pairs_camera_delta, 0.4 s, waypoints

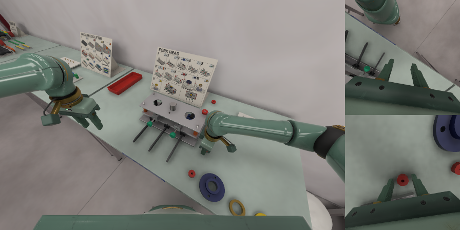R 163 163 567, 0 65 76, -58 62 -54, 48. L -300 38 431, -1 66 75, -99 -12 10, 46. Base. Head 0 49. Camera 553, 0 -66 -75

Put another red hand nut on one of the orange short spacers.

R: position x=+0 y=+3 z=+3 rotation rx=+0.1 ry=+0.0 rz=+0.0 grip=-40 | base forward=+0 left=+0 turn_left=+0.0
